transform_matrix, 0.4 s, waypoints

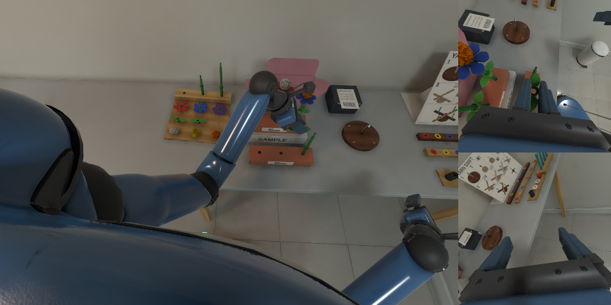R 454 -431 962, 71 -41 -57, -65 -70 -30, 94. L 573 -25 1022, 22 -61 -76, -94 -35 0, 18. Base. Camera 91 26 1604, 45 19 -87, 39 -92 0
right matrix: 0.276 -0.649 0.709 0.454 -0.588 -0.698 -0.409 -0.431 0.760 -0.304 -0.574 0.962; gripper: 0.094
left matrix: 0.264 -0.938 0.224 0.573 -0.715 -0.347 -0.607 -0.025 0.647 0.000 -0.763 1.022; gripper: 0.018
base: 0.000 0.000 0.000

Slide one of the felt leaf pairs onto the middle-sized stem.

left matrix: 0.265 -0.949 0.174 0.593 -0.795 -0.316 -0.517 -0.079 0.546 -0.001 -0.838 1.013; gripper: 0.015
